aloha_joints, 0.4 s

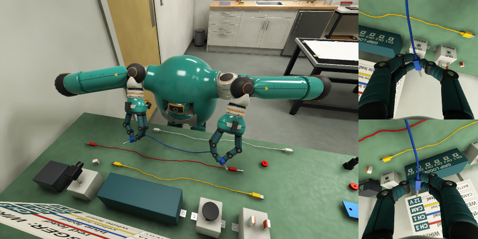R joints 122 63 -55 135 83 -101 21, 447 -93 1030, 57 6 -82, 18 96 20, 7, tips 0 -14 145, 12 9 146, -12 12 147. L joints 111 100 -54 138 89 -77 -14, 466 237 1026, 58 -11 -81, -6 98 -18, 8, tips 0 10 143, 12 -15 144, -12 -14 147. Torso joints 374. Base. Camera 802 188 1499, -70 -20 -68, -24 97 -3
[1.939, 1.746, -0.934, 2.400, 1.553, -1.349, -0.237, 0.06, 0.000, 0.010, 0.143, 0.012, -0.015, 0.144, -0.012, -0.014, 0.147, 2.130, 1.108, -0.968, 2.349, 1.444, -1.760, 0.372, 0.06, 0.000, -0.014, 0.145, 0.012, 0.009, 0.146, -0.012, 0.012, 0.147, 0.374, 0.000, 0.000, 0.000]

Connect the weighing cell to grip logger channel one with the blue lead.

[1.848, 1.717, -0.989, 2.380, 1.523, -1.254, -0.488, 0.00, 0.000, -0.004, 0.136, 0.012, -0.008, 0.142, -0.012, 0.003, 0.140, 2.155, 0.852, -1.111, 2.257, 1.351, -1.707, 0.312, 0.00, 0.000, 0.004, 0.137, 0.012, -0.004, 0.140, -0.012, -0.004, 0.140, 0.372, 0.000, 0.000, 0.000]
